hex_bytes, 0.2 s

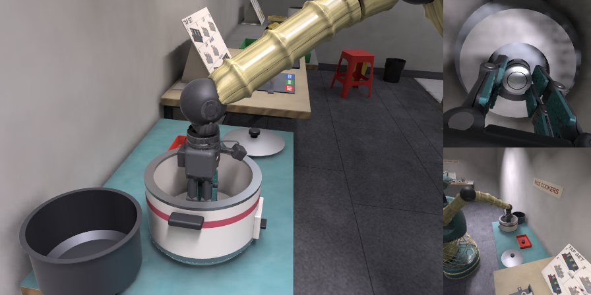R -25 464 614, 0 100 0, -19 0 -98, 37. Camera 545, 2 47 88, 100 -3 0

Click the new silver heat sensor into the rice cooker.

8027FC880800800800C07
